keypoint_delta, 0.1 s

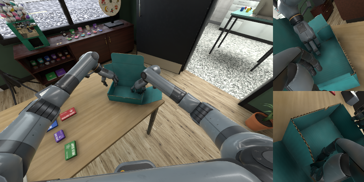R 37 615 502, 18 97 16, -98 18 -3, 25, tips 25 45 120, 25 59 122, 6 114 121, -15 75 121. L -188 538 506, -2 100 -1, -100 -2 -7, 44, tips 17 -16 123, 26 -77 124, 6 -77 125, -15 -78 121. Base. Head -6 50. Camera 641, 0 77 64, 100 0 0

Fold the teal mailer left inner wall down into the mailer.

R497508500490502498520497498t496517492i499488496m500501500r500500500 L501494499496499478499502513t500500500i500500500m500500499r500499500 B500500500
